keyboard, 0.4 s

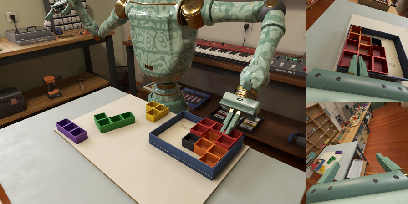R -525 139 1243, -20 42 -89, -92 23 32, 110. L 219 414 556, -54 63 -56, -72 0 70, 5. Camera 1275, -1 48 88, 100 3 0

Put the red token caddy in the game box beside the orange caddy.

L> f9 x4
